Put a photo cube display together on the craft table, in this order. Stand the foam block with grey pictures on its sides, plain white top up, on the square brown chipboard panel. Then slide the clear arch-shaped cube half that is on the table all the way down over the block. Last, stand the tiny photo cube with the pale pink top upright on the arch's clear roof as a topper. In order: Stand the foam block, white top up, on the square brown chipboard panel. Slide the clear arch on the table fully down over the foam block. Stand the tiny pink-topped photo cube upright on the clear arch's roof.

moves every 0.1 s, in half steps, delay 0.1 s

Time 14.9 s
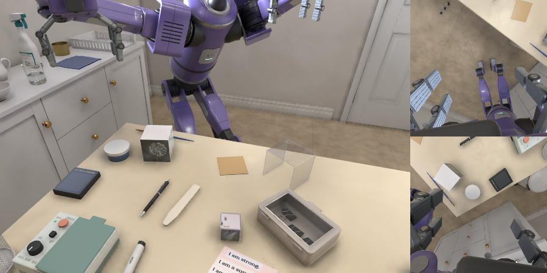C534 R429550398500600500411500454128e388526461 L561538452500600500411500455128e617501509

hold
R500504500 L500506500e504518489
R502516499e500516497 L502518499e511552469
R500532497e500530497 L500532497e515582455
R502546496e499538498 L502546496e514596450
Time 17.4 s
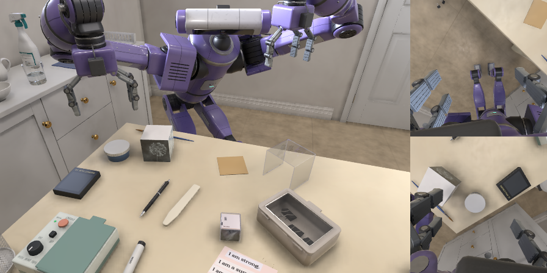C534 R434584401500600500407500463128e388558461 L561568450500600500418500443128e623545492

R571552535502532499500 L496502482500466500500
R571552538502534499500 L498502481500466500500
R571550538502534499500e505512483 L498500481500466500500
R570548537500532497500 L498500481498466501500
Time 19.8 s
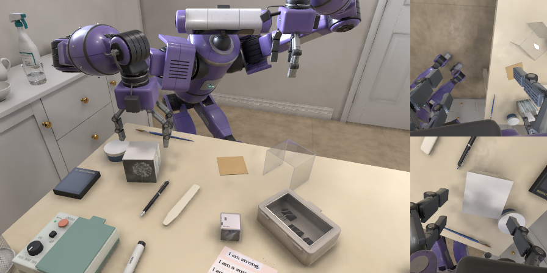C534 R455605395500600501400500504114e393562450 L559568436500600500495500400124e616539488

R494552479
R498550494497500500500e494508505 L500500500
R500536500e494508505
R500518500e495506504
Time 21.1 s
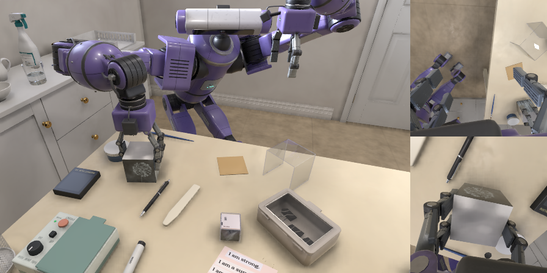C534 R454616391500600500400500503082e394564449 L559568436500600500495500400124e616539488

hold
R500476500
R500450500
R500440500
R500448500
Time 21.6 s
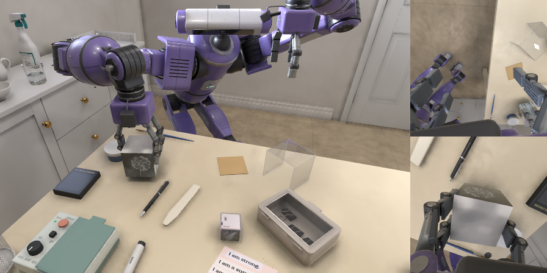C534 R454609391500600500400500503082e394564449 L559568436500600500495500400124e616539488

R500470500
R500490500
hold
hold
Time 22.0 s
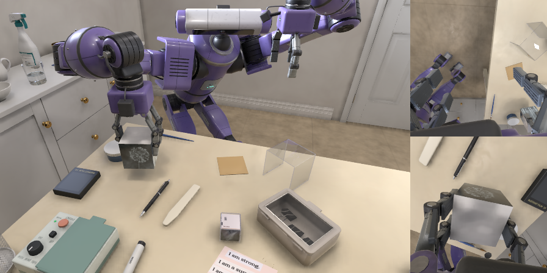C534 R454603391500600500400500503082e395564447 L559568436500600500495500400124e616539488

R522492503
R549484504500498500500
R575482504500496500500
R592486506500496500500
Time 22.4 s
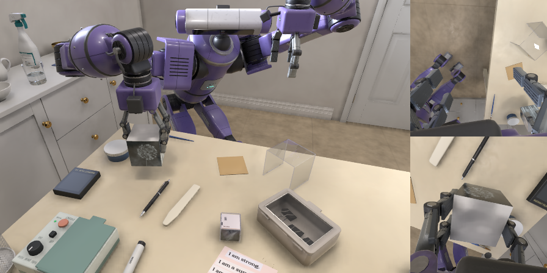C534 R461601391500600500400500502082e398563444 L559568436500600500495500400124e616539488

R600492507500496500500
R603498508500496500500
R603500508500496500500
R603500508500496500500e572496453
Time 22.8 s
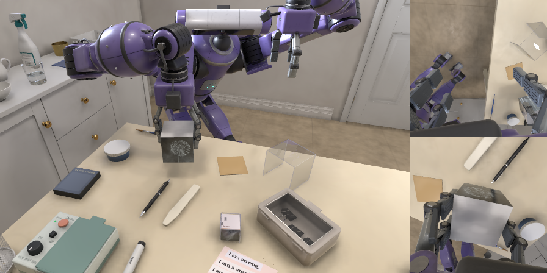C534 R483600393499600500400499499082e410562433 L559568436500600500495500400124e616539488

R603502508500496497500e575500456
R603506508500496497500e576502460
R597518507499496498500e577502465
R587532507500496500500
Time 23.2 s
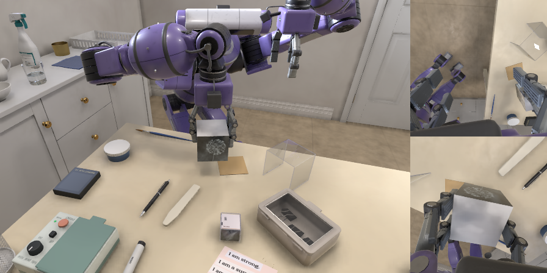C534 R506600395500600500400500496082e427561424 L559568436500600500495500400124e616539488

R565538505500496500500
R542536502e523496494
R518522501
hold
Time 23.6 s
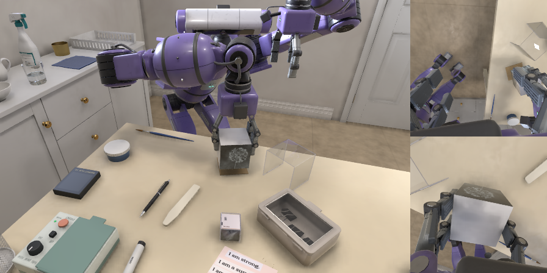C534 R518608395499600500400499493082e439562419 L559568436500600500495500400124e616539488

R500500500
hold
R498502501
R499512508
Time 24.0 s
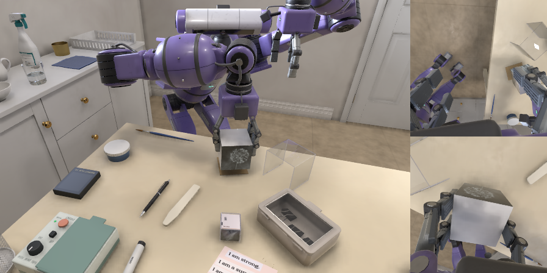C534 R518608396500600500400500493082e439561419 L559568436500600500495500400124e616539488

R501524517499498498500
R500526516
R499522508
R500518503
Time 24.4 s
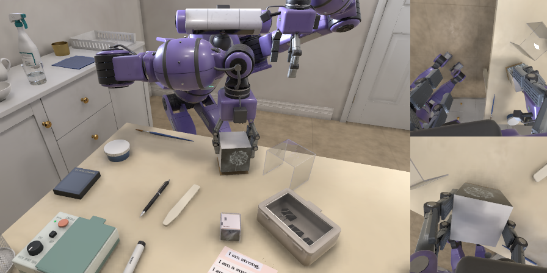C534 R518613398500600500400500493082e437562420 L559568436500600500495500400124e616539488

R500516503
hold
R500502500
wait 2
R500502500500500500521
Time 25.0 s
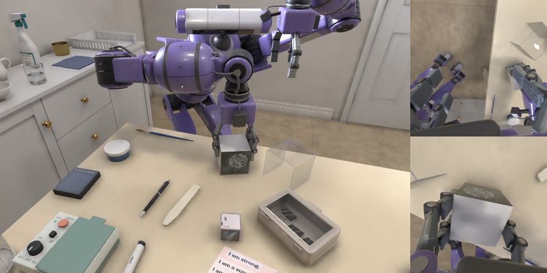C534 R518616399500600500400500493082e437563420 L559568436500600500495500400124e616539488

hold
hold
hold
hold
hold
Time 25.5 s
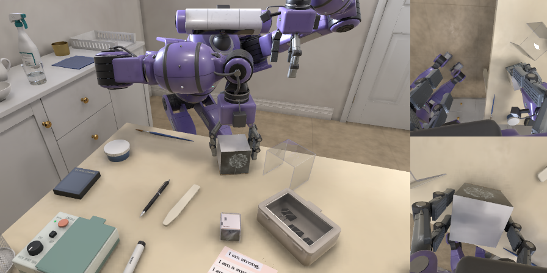C534 R518616399500600500400500493104e437563419 L559568436500600500495500400124e616539488

hold
hold
R499474498
R499448498500500500467
R500424500497502500500e510482503
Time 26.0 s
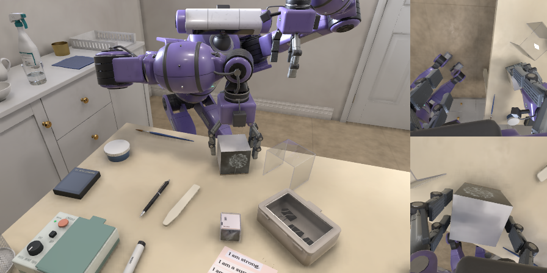C534 R518614399500600500400500493103e437562420 L559568436500600500495500400124e616539488

R498414494493502501500e508480504 L500502497500498500500
R479434463487504500500e495484507 L498514478500492500500
R458464434487506500500e479494509 L495530455500482500500
R443490415487506500500e473502508 L494548431500474500500
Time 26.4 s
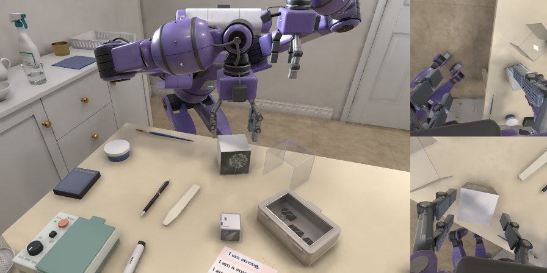C534 R517597396501600494400500495084e437558421 L559569434500600500497500400124e616539487

R444500409484506500500e469506509 L493556414500468500500
R445502411483506501500e472504510 L495558410500464500500
R443502412483506501500e473508508 L494560408497464500500
R443502412483506501500 L494562408497464500500
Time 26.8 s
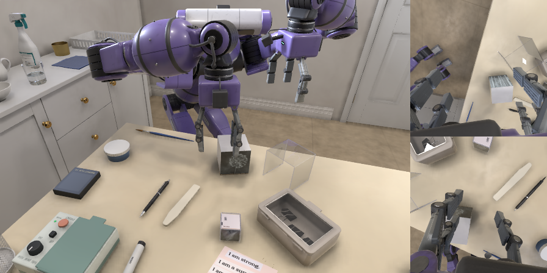C534 R504596377500599484400500499070e431559423 L557580417500600501520501402124e610544478

R443504412483506501500 L492560407499464498500
R443502412483506501500 L494560408497464500500
R442502411483506501500 L493558414497466500500
R446502413483506501500 L494548428497472500500
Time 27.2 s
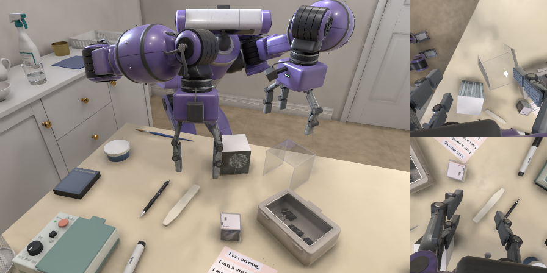C534 R492596358499596473400500504070e428560424 L556594397500600501546501411124e599550467

R447502417483506501500 L495534445497480500500
R457500432486506501500e499508498 L499516470497488500500
R469500451488504501500e500510497 Le496494501
R485502474 L500500500
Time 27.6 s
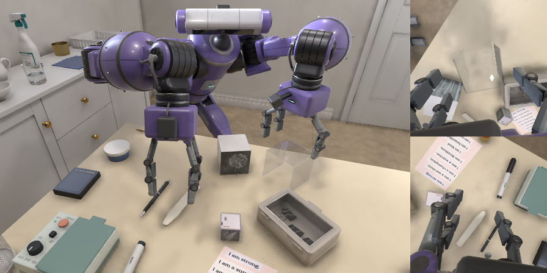C534 R482597342497593464400500508070e427561424 L555601386500600501559501419124e591555460

R495500491
hold
hold
hold
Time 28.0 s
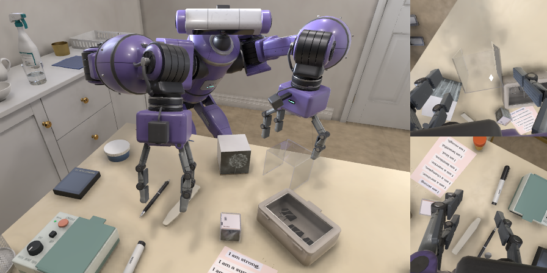C534 R479597337496592460400500509070e427561423 L555601385500600500560500420124e591553460

hold
L503516498500502500488
L508534497
L508546497
L503548498
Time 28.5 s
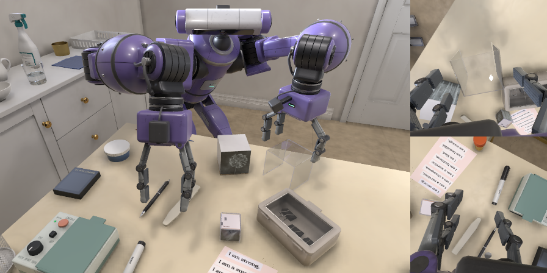C534 R479597337496592460400500509070e427561424 L555605385500600500559500419124e592555460

L500542500
L500532500
L500516500
L500504500
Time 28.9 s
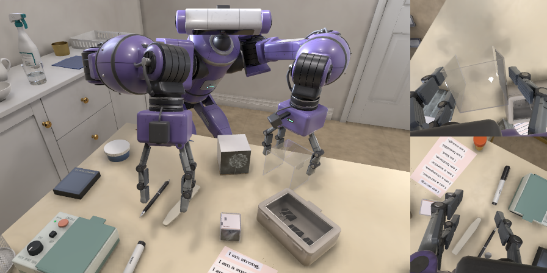C534 R479597337496592460400500509070e427561423 L556614385500600500559500419112e594560460

hold
L500500500500500500478
L500500500
hold
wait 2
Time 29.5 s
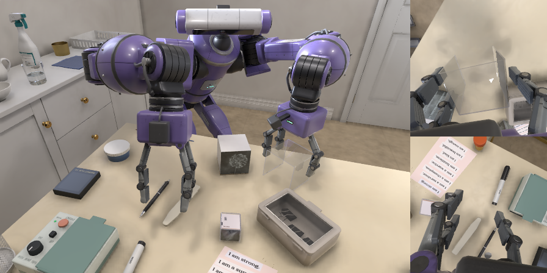C534 R479597337496592460400500509070e427561423 L556614385500600500559500419111e594560460

hold
hold
hold
L500500500500500500497
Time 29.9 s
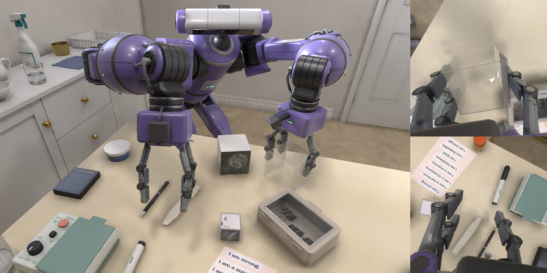C534 R479597337496592460400500509070e427561423 L556614385500600500559500419092e594560460

hold
hold
L500474500
L500450500
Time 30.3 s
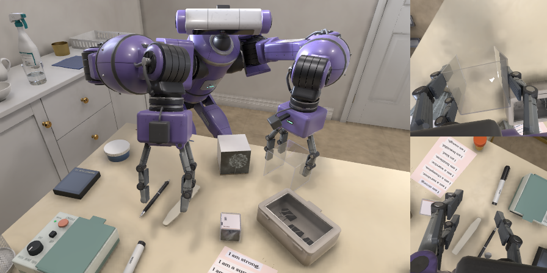C534 R479597337496592460400500509070e427561423 L556614385500600500559500419092e594560460

L498440501
L498448501
L500468500
hold
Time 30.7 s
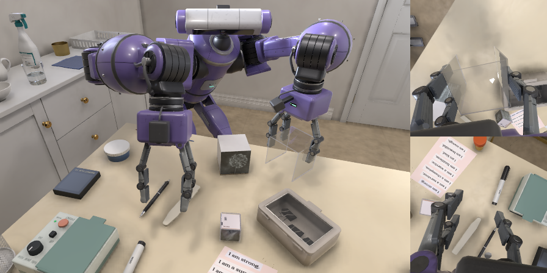C534 R479597337496592460400500509070e427561424 L556602385500600500559500419092e591555460

hold
hold
hold
L494474502500508500500
L484448505500518500500
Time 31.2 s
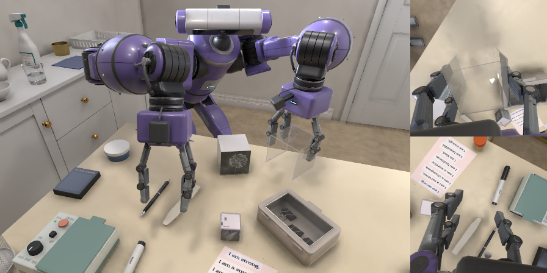C534 R479597337496592460400500509070e427561423 L556602385500600500559500419092e591554460

L458434515500528500500
L434442527500534500500
L412464534499536498500
L403488539500536500500
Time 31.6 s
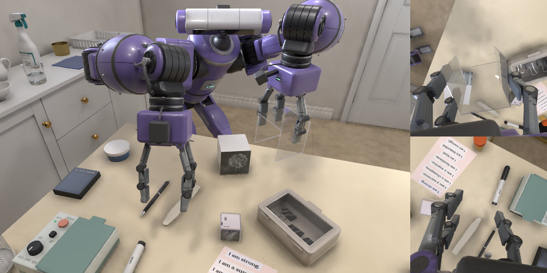C534 R479597337496592460400500509070e427561424 L548590388500600500542500409092e586549460

L399500539500536500500
L403504536500534500500
L420508530500528500500e468492492
L442510523501520502500
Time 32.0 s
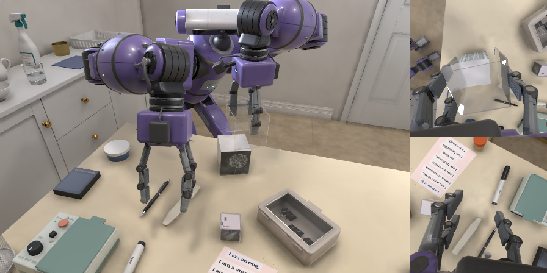C534 R479597337496592460400500509070e427561423 L524589397501600499514499401092e580547459

L470506514501510502500
hold
hold
hold
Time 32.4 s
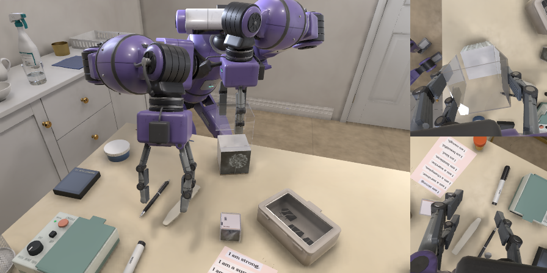C534 R479597337496592460400500509070e427561424 L518590400500600500507500400092e576546458

hold
L503508495
L507516492
L505522493
L500524497
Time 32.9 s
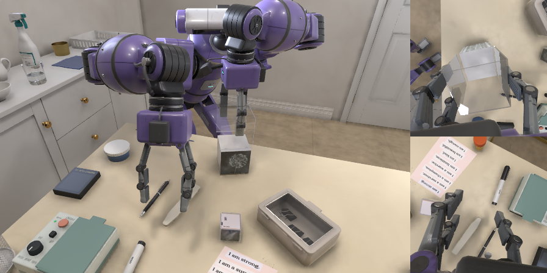C534 R479597337496592460400500509070e427561424 L519592399500600500507500400092e577547458

L500532500
L501544502
L500556500
L500564500
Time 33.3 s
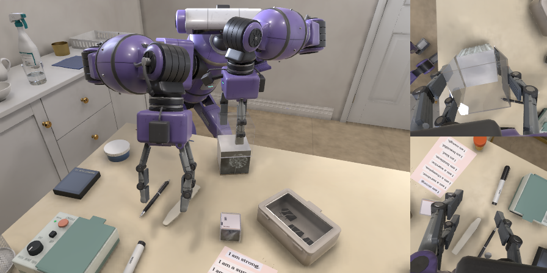C534 R479597337496592460400500509070e427561424 L519599399500600500507500400092e579551457

L500560500
L502548499
L500534500
L498522501
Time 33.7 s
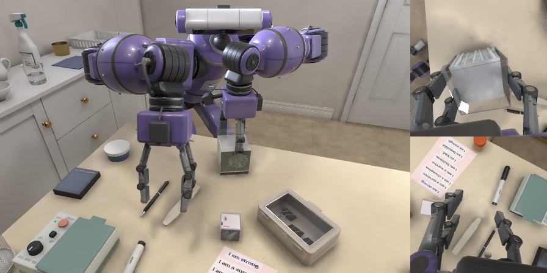C534 R479597337496592460400500509070e427561424 L519612398500600500507500400092e581557455

L500510500
L500504500500502500500
L500502500
hold
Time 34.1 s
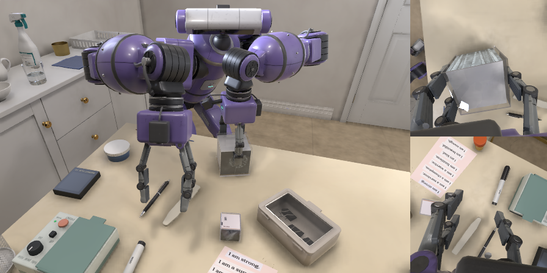C534 R479597337496592460400500509070e427561424 L519614399500600500507500400092e581559455

L500502500500500500520
hold
hold
hold
hold
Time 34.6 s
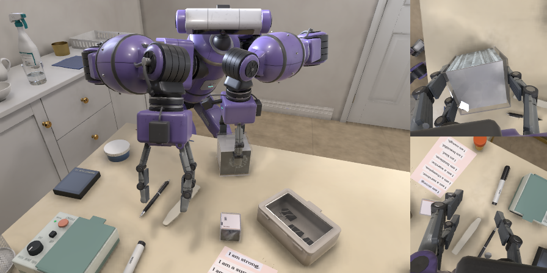C534 R479597337496592460400500509070e427561424 L519615399500600500507500400096e581559455

hold
hold
hold
L500478500
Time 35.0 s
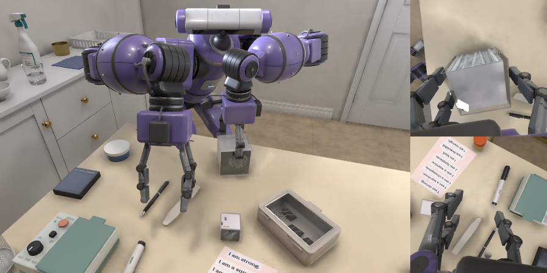C534 R479597337496592460400500509070e427561424 L519615399500600500507500400112e581559455

R506502501 L503452500
R524506501 L510432510
R549512504 L523428523e515458519
R578520505 L547450540e548466531
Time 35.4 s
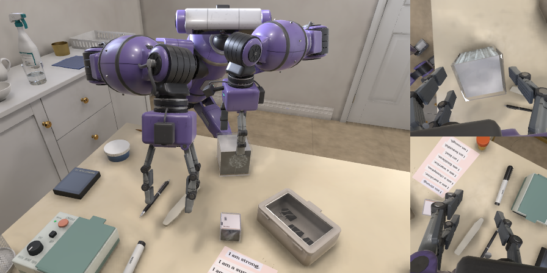C534 R482598337497592460400500509070e429561423 L520604400500600500507500400112e582555456

R593524505 L565478556
R601526505 L574494564
R598524504e568510479 L575496566
R579520504 L573496567
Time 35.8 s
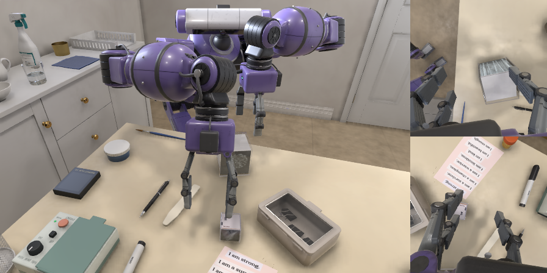C534 R500602338496592460400500509070e441561419 L532599410500600499507499400112e596550465

R559516504 L573496567
R531506504 L573496567e570498562
L573496567e566498568
R497500500 L572496565e562502568
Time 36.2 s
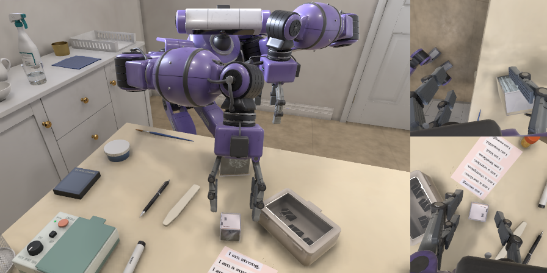C534 R513606339496592460400500509070e451563416 L550598426500600499507499400112e613550478

R499500498 L568496561e555506566
L557498549e543504558
L541500536
L519500518
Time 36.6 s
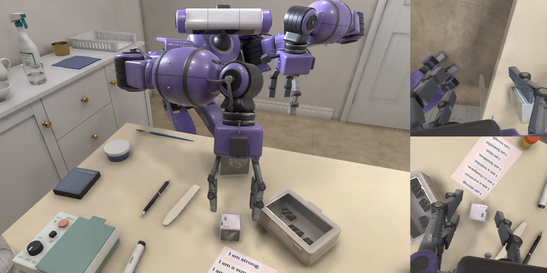C534 R513605339496592460400500509070e451563416 L564597438500600499507499400112e625551492

L505500506
hold
hold
R498520501498500501495
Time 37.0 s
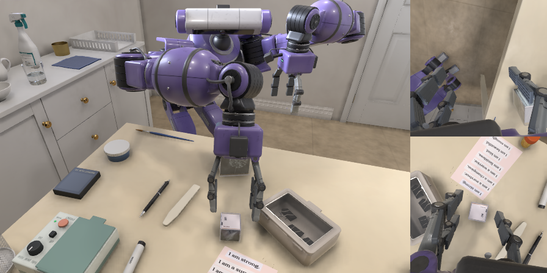C534 R513606339496592460400500509070e451563416 L566597440500600500507500400112e627551495

R494542502
R493558501500500500500
R497558500
R500550500
